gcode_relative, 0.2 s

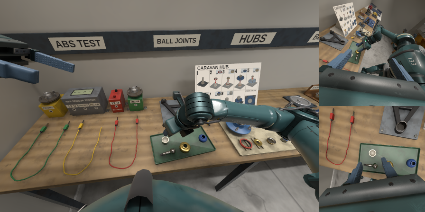R 388 -95 155, 38 17 -91, 41 -91 0, 54. L 354 173 438, -5 -91 -40, -95 -8 30, 110. Base. Camera 113 -10 536, 74 -9 -66, -12 -99 0

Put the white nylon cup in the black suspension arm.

T1 G91 G1 X6.7 Y6.5 Z-37.3 A-1.2 B3.0 C-1.1 S53.6
